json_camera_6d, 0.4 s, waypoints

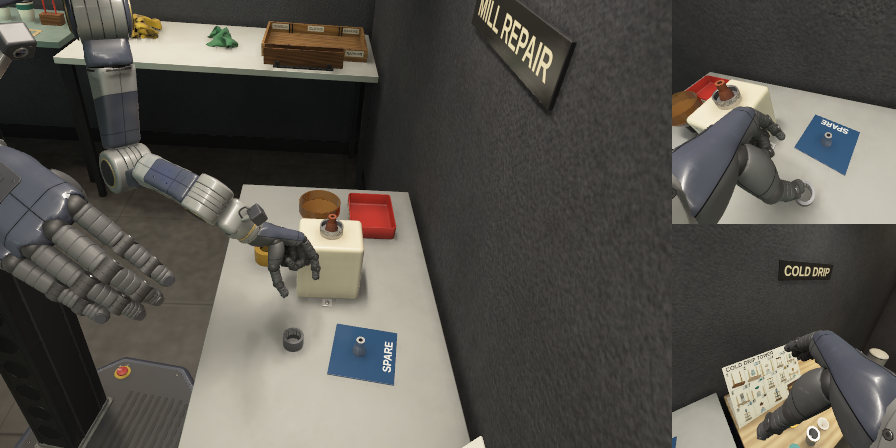R -179 30 436, 54 56 63, 60 27 -76, 96, tips 15 -12 123, 21 106 124, 4 106 125, -13 107 122, -28 104 102. L -70 110 936, 27 93 23, -74 36 -57, 40, tips 15 -9 124, 15 -84 125, 6 -43 74, -10 -40 64, -21 -39 59. Base. Camera 800, 7 -80 -60
{"right": {"position": [-0.179, 0.030, 0.436], "rotation": [0.591, -0.784, 0.188, 0.596, 0.268, -0.757], "gripper": 0.096, "thumb": [0.015, -0.012, 0.123], "index": [0.021, 0.106, 0.124], "middle": [0.004, 0.106, 0.125], "ring": [-0.013, 0.107, 0.122], "little": [-0.028, 0.104, 0.102]}, "left": {"position": [-0.070, 0.110, 0.936], "rotation": [0.619, 0.016, -0.785, -0.736, 0.359, -0.573], "gripper": 0.040, "thumb": [0.015, -0.009, 0.124], "index": [0.015, -0.084, 0.125], "middle": [0.006, -0.043, 0.074], "ring": [-0.010, -0.040, 0.064], "little": [-0.021, -0.039, 0.059]}, "base": [0.000, 0.000, 0.000]}

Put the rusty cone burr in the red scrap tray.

{"right": {"position": [-0.179, 0.030, 0.435], "rotation": [0.591, -0.784, 0.189, 0.596, 0.267, -0.758], "gripper": 0.096, "thumb": [0.015, -0.012, 0.123], "index": [0.021, 0.106, 0.124], "middle": [0.004, 0.106, 0.125], "ring": [-0.013, 0.107, 0.122], "little": [-0.028, 0.104, 0.102]}, "left": {"position": [-0.047, 0.024, 0.922], "rotation": [0.689, 0.169, -0.705, -0.706, 0.377, -0.600], "gripper": 0.040, "thumb": [0.015, -0.009, 0.124], "index": [0.015, -0.084, 0.125], "middle": [0.006, -0.043, 0.074], "ring": [-0.010, -0.040, 0.066], "little": [-0.021, -0.039, 0.059]}, "base": [0.000, 0.000, 0.000]}
